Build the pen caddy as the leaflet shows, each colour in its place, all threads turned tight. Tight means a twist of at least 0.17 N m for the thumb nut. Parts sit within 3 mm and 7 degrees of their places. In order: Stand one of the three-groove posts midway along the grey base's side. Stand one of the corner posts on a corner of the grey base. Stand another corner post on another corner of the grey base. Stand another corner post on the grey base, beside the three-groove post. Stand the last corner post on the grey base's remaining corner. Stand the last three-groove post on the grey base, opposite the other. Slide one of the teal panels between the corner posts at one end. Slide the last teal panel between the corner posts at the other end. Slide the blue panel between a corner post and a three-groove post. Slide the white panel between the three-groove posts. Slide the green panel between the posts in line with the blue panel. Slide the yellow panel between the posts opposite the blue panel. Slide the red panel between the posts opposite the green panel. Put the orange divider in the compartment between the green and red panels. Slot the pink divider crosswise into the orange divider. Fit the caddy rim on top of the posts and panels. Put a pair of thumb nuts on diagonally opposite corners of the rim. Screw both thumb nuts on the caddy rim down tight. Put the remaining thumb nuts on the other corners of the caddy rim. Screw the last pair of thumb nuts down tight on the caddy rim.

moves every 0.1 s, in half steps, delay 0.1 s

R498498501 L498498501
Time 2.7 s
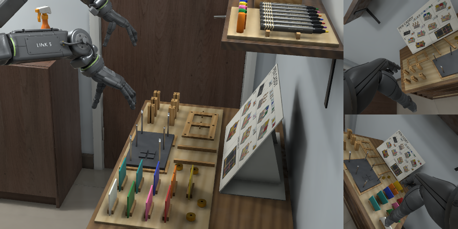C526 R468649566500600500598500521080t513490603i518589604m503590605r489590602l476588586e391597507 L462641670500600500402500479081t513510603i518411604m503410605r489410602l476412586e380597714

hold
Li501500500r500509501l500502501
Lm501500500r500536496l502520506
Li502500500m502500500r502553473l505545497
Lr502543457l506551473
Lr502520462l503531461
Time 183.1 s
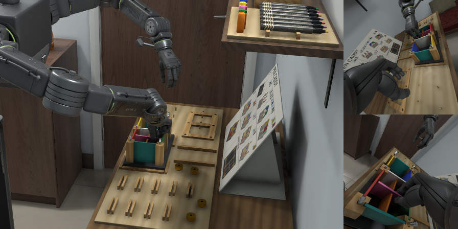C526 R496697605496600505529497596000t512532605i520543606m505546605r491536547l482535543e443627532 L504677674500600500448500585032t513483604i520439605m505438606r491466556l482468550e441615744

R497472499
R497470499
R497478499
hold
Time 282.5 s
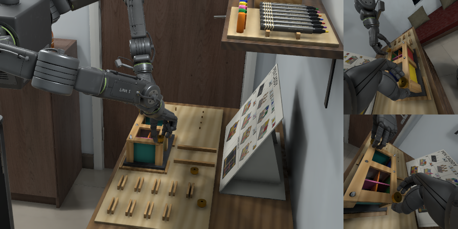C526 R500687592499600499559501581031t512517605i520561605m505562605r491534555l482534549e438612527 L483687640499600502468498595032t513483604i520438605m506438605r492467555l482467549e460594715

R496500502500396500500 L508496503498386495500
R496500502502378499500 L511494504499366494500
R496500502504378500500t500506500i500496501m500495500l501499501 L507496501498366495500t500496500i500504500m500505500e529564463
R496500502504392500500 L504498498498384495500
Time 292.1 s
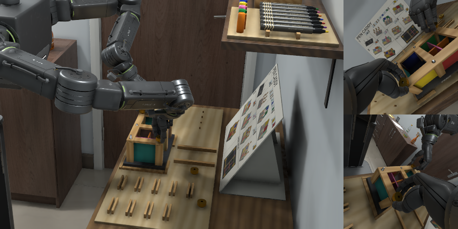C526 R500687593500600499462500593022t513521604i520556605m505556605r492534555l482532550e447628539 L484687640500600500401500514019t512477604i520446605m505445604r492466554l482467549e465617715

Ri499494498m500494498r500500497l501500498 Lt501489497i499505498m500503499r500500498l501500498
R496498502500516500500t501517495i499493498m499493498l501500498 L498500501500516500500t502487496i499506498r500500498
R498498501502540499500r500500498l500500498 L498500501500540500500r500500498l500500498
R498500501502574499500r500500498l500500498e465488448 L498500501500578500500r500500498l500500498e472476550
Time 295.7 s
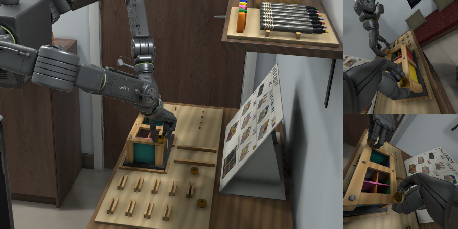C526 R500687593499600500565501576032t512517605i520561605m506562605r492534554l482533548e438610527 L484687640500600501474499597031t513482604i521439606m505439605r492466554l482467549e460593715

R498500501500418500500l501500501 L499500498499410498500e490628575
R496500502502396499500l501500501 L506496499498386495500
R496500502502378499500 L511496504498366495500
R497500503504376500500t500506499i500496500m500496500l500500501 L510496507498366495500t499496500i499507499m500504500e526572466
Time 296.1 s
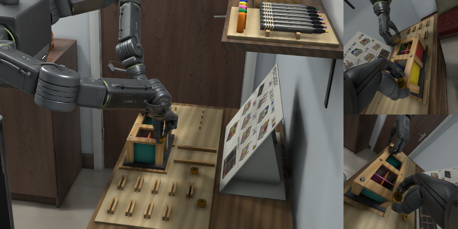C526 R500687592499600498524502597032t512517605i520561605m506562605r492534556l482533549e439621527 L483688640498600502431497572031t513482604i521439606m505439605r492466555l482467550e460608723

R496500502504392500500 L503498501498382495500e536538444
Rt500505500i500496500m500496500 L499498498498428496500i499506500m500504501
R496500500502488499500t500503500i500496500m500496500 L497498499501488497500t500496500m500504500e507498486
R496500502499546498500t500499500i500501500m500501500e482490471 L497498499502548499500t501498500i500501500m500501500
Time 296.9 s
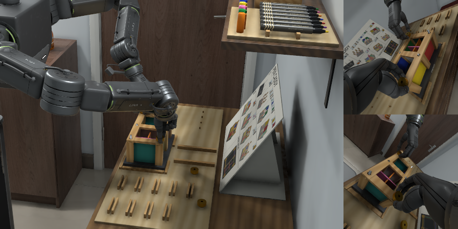C526 R500688592500600498510502600020t512523604i520556605m506556605r492534555l482533549e441625530 L484688640499600501420498560019t513477604i520445605m505445605r492466554l482467549e460613723

R495496502504592498500t503516495i499492498m500494498r500500498l501500498 L498496501496600500500t500488497i499508498m500507498r500500498l500500498e508382430
R495494502504568498500m500495499r500500498e497452497 L505494502494572496500t502488496m500509497r500500498e508418444
R495494504504552498500r500500498l500500498 L509492500496550495500i499504499r500500498l500500498e504486485
R495496504502544499500i499492498r500500498l500500498 L506494499498544495500r500500498
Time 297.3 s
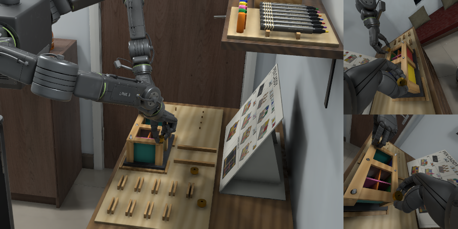C526 R500688592499600499564501577017t511525604i520556605m505554604r492534552l483533547e438615526 L483688640498600501473499596017t513476604i520448605m505444604r492466551l482467546e460596717

R498496505502542499500 L503496501499544498500t499487496m500506498r500500498l500499498
R498496505500540500500t505515496r500500498l500500498 L501496502500544500500t497486496r500500498
R498496505500540500500 L501494502498544501500
R497498503500560500500 L501496502500566500500
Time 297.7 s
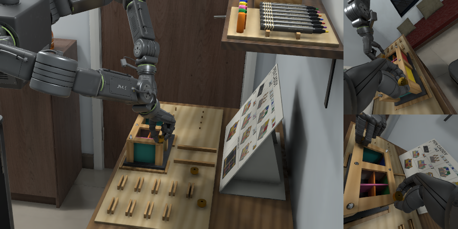C526 R500688592499600500580501560017t510525604i520555605m505554604r492534549l482533544e438612526 L484688640500600501497499600018t516476604i520447605m505446604r492466549l482466544e460604721

R497498503500592500500t506516495r500501499l500501499 L501496502500598500500t495486496r500499499l500499499e520570480
R499498503499622498500t507515495 L500496500498630501500
R500496504499638498500t506513496m500495498e547528556 L500496500496646502500t495488496i499506498e543550417
R500496504500630496500t503506498i499496499m500497499e554506570 L499494498496638502500t497494498i500503499m500503499
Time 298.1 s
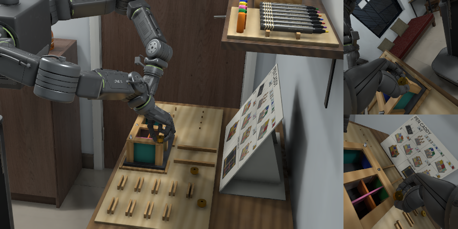C526 R499688592498600500599502513017t510525604i520556605m505555604r492534548l482534543e439616527 L484688641501600502549498587018t516476604i520446605m505445605r492465548l482465543e463615720

R500496504498608496500t499500500i500501500m500501500r500499500l500499500 L501494497497616503500t501500500i500499500m500501500r500501501l500501501e538510408
R499496503498562496500t499500500e534498551 L499494498499566503500t501501500m500499500e522492437
R498494501497508499500t501500500i500502500m500502500 L497494499501508502500t500502500i499499500m500498500
R497494499498450501500t502499500i500503500m500502500e482484475 L496494502502448499500t499502500i500499500m500498500
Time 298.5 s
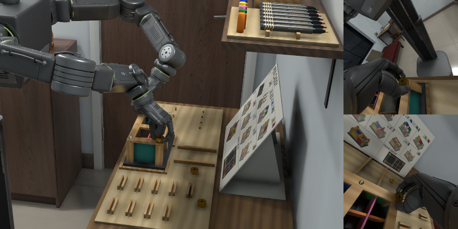C526 R500688593500600500592500461021t508522604i520557605m505556605r492534548l482533543e446617537 L484688640500600500588500547021t517478604i520444605m505444605r492466549l481466544e469618707

R497494499500404500500t502498500i500504500m500504500 L496494502502398499500t499503500i500497500m500497500
R497494499500376500500t503496500m500504500r500500502l500500501 L496496502502368499500t499503500i500497500
R496496500500362500500t503496500i500502500r500501504l501500504e459468453 L498496501500352500500t500502500e460454575
R497496499502378499500r500500504 L496496500496370502500t498502500i500498500m500498500r500500502l501501502
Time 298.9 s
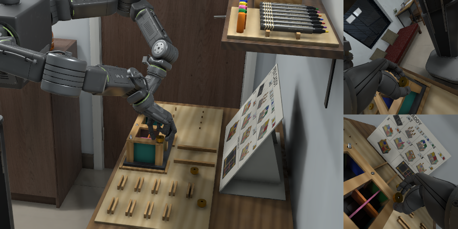C526 R500687593498600499599502511029t511519604i520560605m505560605r492533549l482533544e442615531 L484688641501600502551498586027t516481604i520441605m505441605r492466549l481466544e465615715

R501494497503410497500t501499500r500499503 L495494498494404501500i500498500l501501503
R501494497503440497500r500500502 L495494498496436500500t497501500r500499504
R502496499501456497500r500500502l500500501 L497496499497452499500t498501500r500500503l500500503e498444481
R500498500502462499500l500500501 L497498499500458500500r500500504
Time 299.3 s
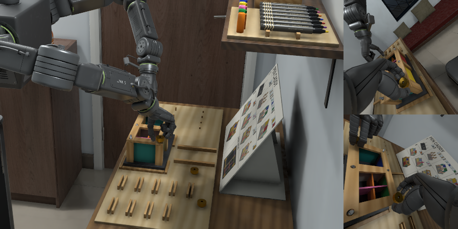C526 R500687593499600499581501558031t512517604i520561605m505561605r492533553l482533547e439609527 L484687640500600501499499600030t514482604i520439605m505439605r492466552l482467547e460606722

R500498500500464500500l500500501 L497498499500460500500r500500502
R497498499500464500500r499500501l500500501 L496498502500462500500r500500502l500500501e502438455
R497498499500464500500l500500502 L495498502500462500500
R498500501500448500500e493568485 L491500500501448502500l500500501e493550543
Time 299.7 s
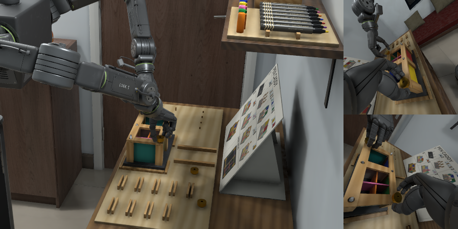C526 R500687592499600499567501574031t512517604i520561605m505561605r492533555l482533549e439608528 L484687640500600501477499597031t513482604i520439605m505439605r492466555l482467549e461594715

R498500501500428500500 L494500496501424502500e490614579
R498500501502408499500 L503498501499400498500
R496500502502390499500 L511496504499378494500
R496500502504376498500t501502500i500498500m501499500 L510496502498364495500t500499500i500502500m500502500e521580479
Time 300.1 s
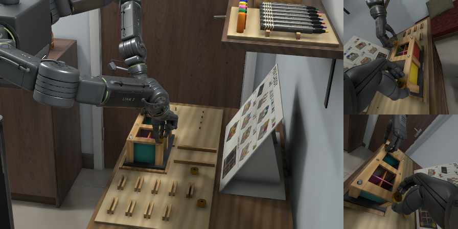C526 R500687592499600498533502594031t512517604i520561605m505561605r491533555l482533550e439619526 L483688640497600502439497579031t513482604i520439605m505439605r492466556l482467550e460606723

R496500502504382500500t501505500i500496500m501496500 L506496499498372495500t500496500i500505500m500504500
R496500502504400500500i500496500m500496501 L501498497498394495500m500504500e536532438
R496500502502434499500t500504500i500496500m500496500 L497498499498430496500t500496500i500505500m500504500
Rt500503500i500496500m500496500 Lt500497500m500504500e517498464
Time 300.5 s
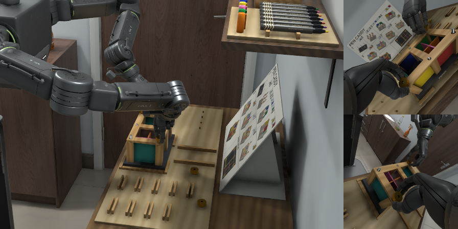C526 R500688593500600500472500596023t513521604i520557605m505557605r491533555l482533550e445628536 L484688640499600500403499524024t513480604i520443605m505443605r492466556l482467550e463617719

Rt500501500i499500500m500499500 Li500501500m500501500
Rt500508498i499497499m500497499r500501499l500500499 L498500501502496499500t501492498i499503499m500502499r500500498l501500499
Rt501515496i499494498m500495498r500500497l500500498 Lt501486496i499507498m500506497l501500498
Rt501517495i499493498m500493497l501500498 Lt501485496i499508498m500507497r500500497
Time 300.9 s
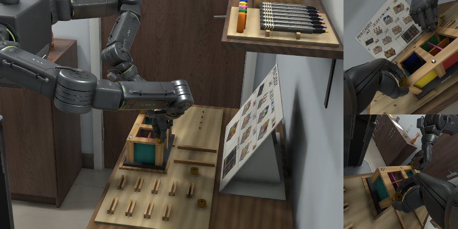C526 R500688593500600500463500593020t513522604i519555605m505555605r491534555l482533549e447628539 L484687640500600500401500513020t513477604i520445605m505444605r492466555l482467549e465616715

R498498501500510500500t501517495i499492498m500492497r500500498l501500498 L498500501500512500500t501489497i499506498m500506498l500500498
R498498501500532500500r500500498l501500498 L498498501500534500500r500500498l500500498
R498498501498562501500r500500498 L498498501502566499500r500500498
R497498499498596501500t502514496i500493498m499494498r500500498l500500498e459478438 L498500501502604499500r500500498l500500498e466472557
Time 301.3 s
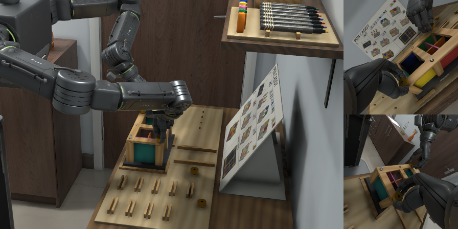C526 R500688593500600500472500596019t512523604i519555605m506554604r491533552l482533547e446628538 L484688640499600500403499524019t513477604i520446605m506445604r492466552l482467547e465616716

R497498499500616500500r500500498 L498500501500626500500t500488497r500500498
R497498499502622499500t502515496i499493498m499493498r500500498l500500498e460446446 L496500502498632501500t500486496i499507498m499506498r500500498l500499498e477428521
R498498501504616498500t502516495i498492498r500501498 L494500501496626502500t500484496i499509498m499507498r500500498
R496498502504594498500l500501498 L496498502496602500500t500485496l500499498e508378430
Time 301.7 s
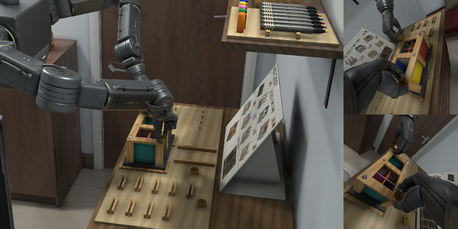C526 R500688592499600497534503594018t513524604i521555605m505554605r492533549l482533545e440623528 L484688640499600502440497580018t513476604i520445605m505445604r492466550l482466545e460610724

R496498502505570498500r500501499 L505496502495574498500t501487496m500510497r499499498
R496498502504552500500r500501499 L509494500496552495500i499507498m501512496l500499499e505484482
R496498502503544501500 L506496499497544497500t501489497i499506498m501510496e499546527
R497498503500542500500t502514496r500501499l500501499 L503496501499542498500t498488496m500508497r500499499e495582548
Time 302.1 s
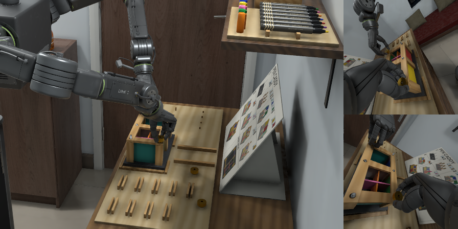C526 R500688592500600500568500573018t512524604i520555605m504554605r492535548l482534543e438613526 L484688640500600501479499598017t515476604i520447605m505446605r491465548l482465543e461596716

R499498503500540500500 L501496502498542501500t496487496m500506497
R499498503500540500500 L501496502498542501500t494487496i499506498m500506498r500499500
R498500501500558500500t503513496i499494498m501494497r500501500 L500498500500562500500
R498500501500588500500 L500498500500596500500
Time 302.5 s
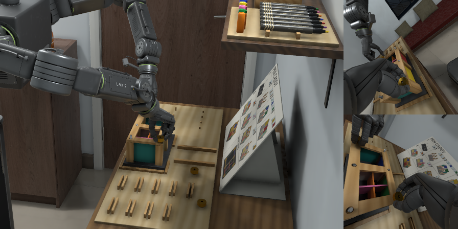C526 R500688592499600500583501556018t512524604i520554605m504554605r492535547l481535542e438612526 L484688640500600501502499600018t516476604i520446605m505446605r492465547l482465543e460608723

R498498501500618500500 L498498501498628501500t495488497
R499498503501636497500t504513496i498492498e544534553 L498496501496646502500e542552419
R499498503501632497500t502507498i499496499m500496499e553508568 L497496499496640502500t497495499i499504499m500503499e545524405
R498496501498612496500t500501500i500501500m499500500 L497496499497620503500t500501500i500501500m500501500e540502405
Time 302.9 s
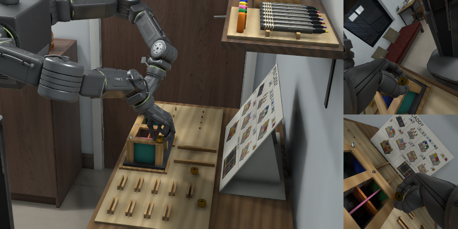C526 R500688592498600501600502496018t512524604i520555605m505554604r492536547l481535542e441617529 L484688640501600501565499576018t515476604i520445605m505446605r491464547l482465543e464618717

R498496501t500499500m500501500 L496494500499576503500i500499500m500499500e525488429
R498496501497512499500i500502500m500502500 L496492502500520500500t499501500m500498500
R498496501498456501500t501499500i500503500m500503500 L496494502502466499500t500502500i500499500m500497500
R496496500500408500500t501499500i500503500m500504500e465482452 L496496502502422499500t500503500i500498500m500497500
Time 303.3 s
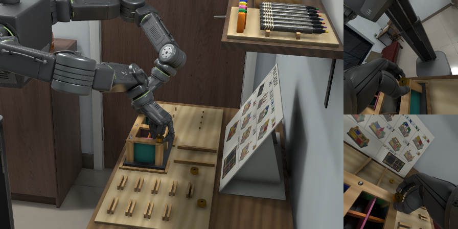C526 R500687593500600501593500464022t510521604i520556605m505556605r492536547l481535542e446616537 L484687640500600499588500547022t515478605i520443606m505444605r491464547l482465543e469618706

R496496500500378500500t501497500i500504500m500504500 L498498501500406500500t499504500i500496500m500495500r500500501l500501502
R495496498500364500500 L498500501498412501500t498503500r500501505
R495498498502366499500r500499501l500500501 L497502499498436501500t498502500l500502505
R499494498504382498500t501499500r500498503l501498502 L497500499498462501500r500501503l500501502
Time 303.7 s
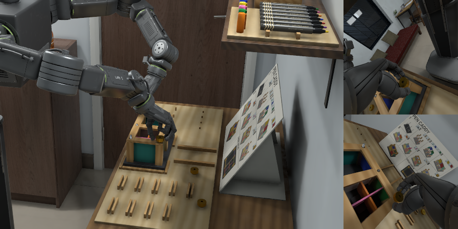C526 R499688593498600499596503529029t511518604i520560605m505560605r492536547l481535542e441613529 L484687640500600500557500582030t514482605i520439606m505439605r492465550l482466545e465616716

R504492498503398497500m500501500r500498503l501498504e494490496 Lm501500500r500500502l500500501
R509492500503404497500r500498503l500499503e493550490 Lr500500502l501500501e499500503
R504494500503396497500i500501500r500499502e498594490 Ll500500502e501498497
R500496500504384498500r500500502l500500501 Lr500500502
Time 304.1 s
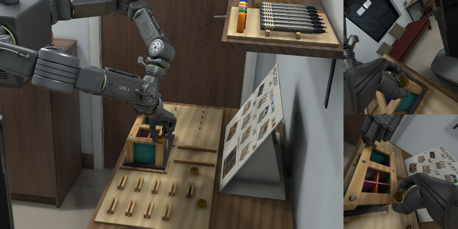C526 R500687593498600498563503578030t512518604i520561605m505561605r492533551l482533546e438611527 L484688640500600500547500589031t513482605i520439606m506439605r492466553l482467547e463615719

R496498500504370500500t500499500r500500502l500500501 Ll500500501
R495500502506364499500t500502500i500498500m500498500r500501504l501499504 L498500501l501500501
R495500504506378499500t500504500i500496500m500496500e551542574
R496500506504406500500 Lr500501501
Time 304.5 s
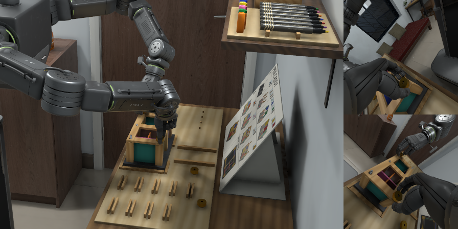C526 R500687592499600498497502600029t512519604i520560605m505560605r492534554l482533549e441626530 L484687640500600500547500588031t513482605i520439606m506439605r492466555l482467549e463615719

R495498504503460501500t500504500i500496500m500496500 Ll500500501
R496500502500516500500t500503500i500496500m500496500
R497500499499572498500t501500500i500501500m500501500e467484451
R497500497499608498500t501506499i499499500m500499500r500500499l500501499
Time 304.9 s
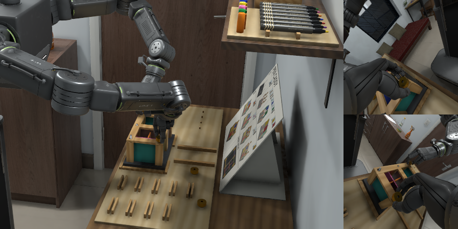C526 R500688593499600499478500598021t512521604i520556605m505555605r492534556l482532550e445628536 L484688640500600500547500588031t513482605i520439606m506439605r492467556l482467550e463615719

R497498497500624500500t502512497i499496499m500496499r500500497l500500498
R496496500502626499500t502516495i499492498m500493497e468434458 Le501500497
R496496502504620498500l501500498
R495496504504612498500t502515495i499490497m500492497r500500498l501500498e493434494
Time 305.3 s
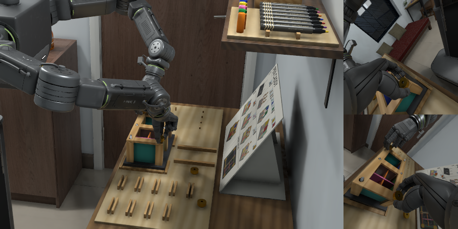C526 R500688592499600497544503590018t512525604i520557605m505555604r492534553l482533548e439621527 L484688640500600500547500588031t513482605i520439606m506439605r492467556l482467550e463615719

R495496504504606498500t502515496r500500498
R495496504504614498500r500500498l500500498
R499496503503626497500t505515496r500500498l500500498
R501494502502638495500e533538533
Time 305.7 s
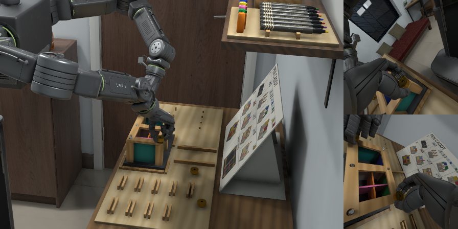C526 R499688592497600499588503547017t509526604i521555605m506556605r492534551l483533546e438614526 L485688640500600500547500588031t513482605i520439606m506439605r492467556l482467550e463614718

R501494502500644496500t506512496i498493498r500500498l500500499e551526558
R501494502500628496500t503505499i499497500m500497499r499500500e555502572 Le501500497
R501494502498604496500t500500499i500501500m500501500r500500501l500500501
R500494500498552496500t501500500i500502500
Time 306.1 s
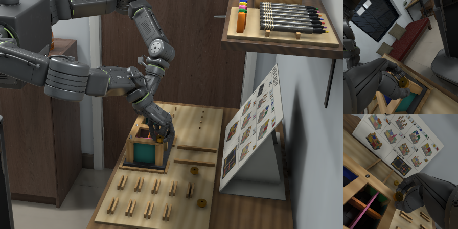C526 R500688593499600501597502475019t508524604i521555605m506556605r492534549l482533545e443618532 L484688640500600500547500588031t513482605i520439606m506439605r492467556l482467550e463614718

R497494499497498499500t502500500i500503500m500502500e501492502
R497496499498440501500t502499500i500503500m500503500e479484468
R497496497498398501500t502498500i500504500m500504500 Le502510499
R497496497500372500500t501497500i500502500m500502500
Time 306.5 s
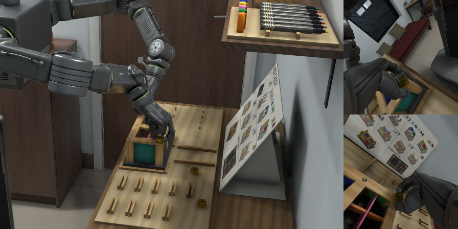C526 R500687593499600501598501479024t508521604i521558605m506559605r492534550l482533546e445617535 L484687640500600500547500588031t513482605i520439606m506439605r492467556l482467550e463614718

R495500498500362500500e460464455
R497498497502370499500t501498500i500501500r500500502l500500501
R501494497503386497500t502498500m500501500
R506492499503400497500t503498500i499501500l500500501e495506494
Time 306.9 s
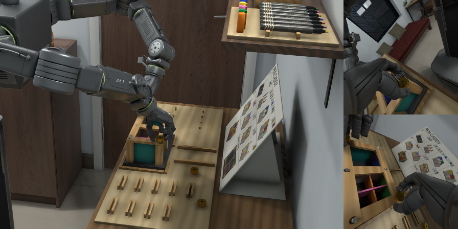C526 R499688593497600499586503551029t510519604i521560605m506561605r492534551l482533546e439611527 L484688640500600500547500588031t513482605i520439606m506439605r492467556l482467550e463615719

R507492501503400497500r500500502l500500501e493574485
R503496501504390498500l500500501e499600494
R497498499504376500500l500500501
R496498500506366499500i500501500r499500502l500500502
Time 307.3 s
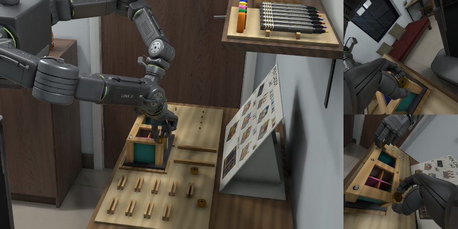C526 R500687592499600497544503590031t512517604i520561605m506561605r492534554l482533548e438617526 L484688640500600500547500588031t513482605i520439606m506439605r492467556l482467550e463616719

R495500504506370499500t501504500i500496500m499495500l500500502
R496500506506388499500e552532575
R495500504504416500500
R496498502502450499500t500503500i500496500m500496500
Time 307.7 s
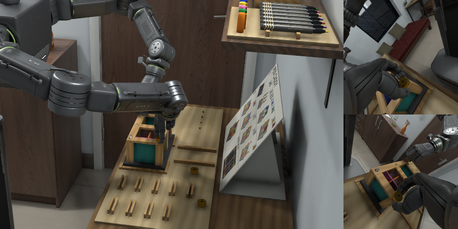C526 R500688592499600500477500597024t513520604i520557605m505557605r491534555l482533550e444628534 L484688640500600500547500588031t513482605i520439606m506439605r492467556l482467550e463615719

hold
Rt500501500i500501500m501500500
Rt501507498i499498499m500498498r500500499l501500499
Rt501514496i499494498m500494497r500500497l501500498
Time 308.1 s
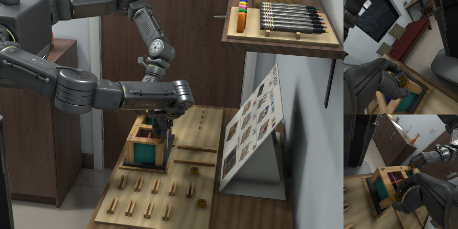C526 R500687593500600500462500593021t513522604i520556605m505555605r491534555l482533550e447628539 L484688640500600500547500588031t513482605i520439606m506439605r492467556l482467550e463615719

R498498501500502500500t501515496i499493498m499493497
R496498502498520501500t501515496i499492498m500492498l501500498
R496498500497544499500r500500498l501500498
R496498500497578499500t502515496m500493498r500500498
R497500499499608498500r500500498l500500498e454474433
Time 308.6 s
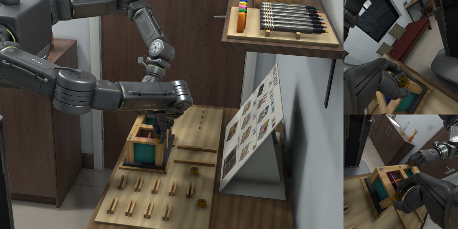C526 R500688593499600499471501596018t512523604i520554605m506554605r491534552l483533547e446628537 L484688640500600500547500588031t513482605i520439606m506439605r492467556l482467550e463615719

R497500499500624500500t504514497i499494499r500500498l500500498
R497498499502628499500t506515496m499492497r500500498
R498498501504622498500i499493498r500501498l500501499
R498498501504614498500t508514496r500501498l500501499
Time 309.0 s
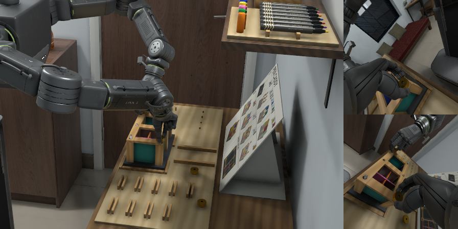C526 R500688592499600497525503597018t509524604i520554605m505555605r492534550l482533545e439622527 L484687640500600500547500588031t513482605i520439606m506439605r492467556l482467550e463616719

R496498502504608498500i498493498
R495498502504614498500
R495498502501626497500t510513497m500494498r500501499l500501499
R497496503500636496500t512512497
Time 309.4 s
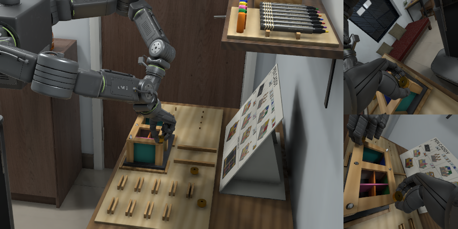C526 R500688592497600499583503556016t507525603i521555605m505554605r492534548l482534544e438614526 L485688640500600500547500588031t513482605i520439606m506439605r492467556l482467550e463616719

R500496500499638494500t508509498i498495499m500493498e545530552
R503498497499622494500t499503499i500499500m500496499e547512560 Le501500497
R502498495498594496500t493499499i501502500m500498499r500499501l500499501
R499496494499544498500t494499499i501503500m500500499
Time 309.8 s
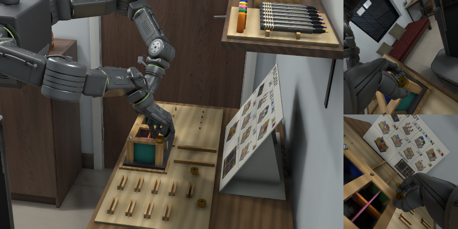C526 R500688593498600501599502486018t514525604i520553605m505557606r492535547l482535543e443618532 L484688641500600500547500588031t513482605i520439606m506439605r492467556l482467550e463615719

R498492496499496498500t496499499i500503500m500501499
R497494497499450498500t498499500i500503500m500502500e481490473
R497496497500422500500t498497500i500504500m499504500
R497500499500418500500
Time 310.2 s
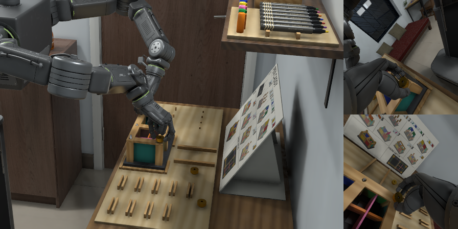C526 R500687593499600501597501476023t509521604i521557605m505558605r492534548l482534544e444617533 L484688640500600500547500588031t513482605i520439606m506439605r492467556l482467550e463615719

R497504499500430500500t500498500m500502500r500500501l501500501
R498502501499454498500t503498500i499502500r500500503l500500502
Rl500499502
Rt503499501
